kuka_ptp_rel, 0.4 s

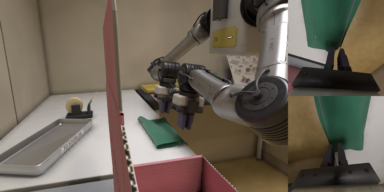R joints 47 26 -86 125 40 -97 -7, 321 -38 59, 15 3 -99, 97 19 16, 13. L joints 32 43 -75 138 33 -101 4, 284 153 59, 16 3 -99, -97 -19 -16, 13. Torso joints 383. Base. Camera 464 819 313, -7 -97 -21, -100 7 -3

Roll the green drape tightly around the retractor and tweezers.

R: PTP_REL {A1 3.78, A2 1.41, A3 5.12, A4 -10.58, A5 11.97, A6 2.66, A7 -9.92}
R: GRIP(65.5)
L: PTP_REL {A1 4.75, A2 3.61, A3 5.87, A4 -9.54, A5 15.06, A6 5.87, A7 -11.45}
L: GRIP(53.1)
